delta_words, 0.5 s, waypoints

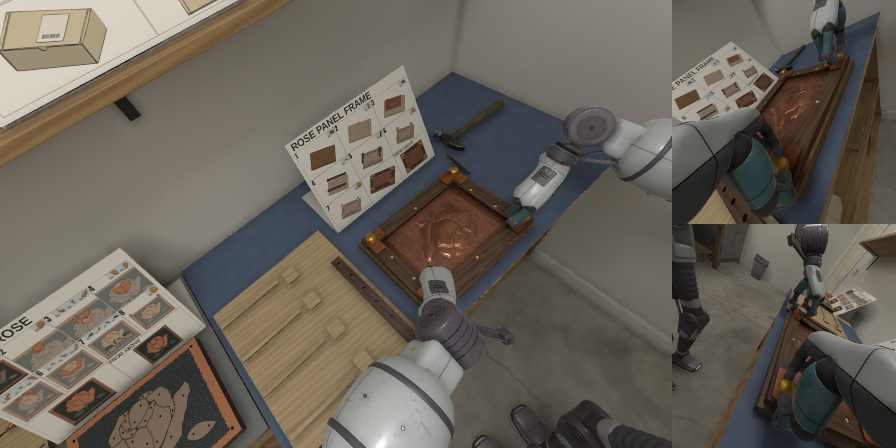R 366 760 444, -3 100 -3, -83 -4 -55, 9, tips 24 37 133, 26 78 134, 9 54 90. L 112 760 238, -1 100 5, 0 5 -100, 10, tips 25 -36 132, 27 -78 134, 9 -54 88. Base. Camera 1607, -14 84 53, 99 16 0

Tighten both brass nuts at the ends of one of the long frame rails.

R right 2 cw 36 tipleft 1 close 9t501506498i501495499m500500493 L away 2 cw 36 tipright 1 close 10t499495498i500503499m500500492 B500500500
